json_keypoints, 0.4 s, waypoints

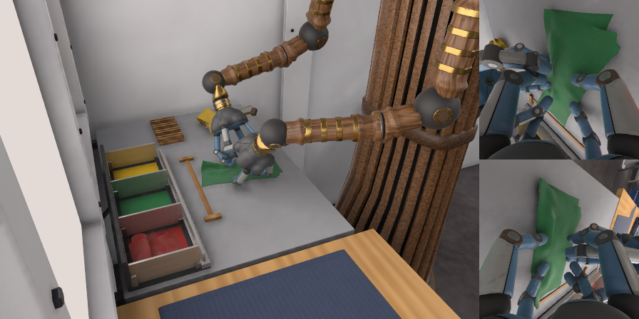R 433 -228 39, -2 66 -75, 69 55 47, 73, tips 0 -45 179, 46 0 179, 0 47 179, -45 1 178. L 457 -182 38, 1 -66 -75, -72 52 -46, 71, tips 0 45 178, 47 0 179, 0 -46 179, -46 -1 178. Base. Camera 992 818 794, -39 -74 -54, -88 48 -2
{"right": {"points": [434.9, -307.5, 128.8, 400.7, -253.5, 17.1, 465.1, -202.8, 60.4], "thumb": [0.0, -45.1, 178.9], "index": [46.5, -0.1, 179.3], "middle": [-0.1, 47.2, 179.0], "ring": [-45.4, 1.0, 178.3]}, "left": {"points": [456.0, -103.5, 128.5, 424.2, -158.5, 17.0, 489.9, -206.0, 59.1], "thumb": [0.0, 44.7, 178.2], "index": [46.9, 0.1, 178.5], "middle": [0.3, -46.2, 178.8], "ring": [-45.6, -0.5, 178.3]}, "base": [0.0, 0.0, 0.000]}

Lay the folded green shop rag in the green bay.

{"right": {"points": [434.4, -310.3, 124.3, 406.1, -252.2, 16.3, 458.8, -210.5, 51.7], "thumb": [0.0, -36.0, 178.7], "index": [37.7, -0.1, 179.0], "middle": [-0.1, 38.3, 179.1], "ring": [-38.1, 0.1, 178.7]}, "left": {"points": [455.5, -100.0, 124.3, 429.3, -158.4, 15.7, 484.8, -198.3, 51.2], "thumb": [0.0, 38.0, 178.6], "index": [40.2, 0.1, 179.4], "middle": [0.3, -37.4, 178.7], "ring": [-38.8, 0.2, 178.7]}}
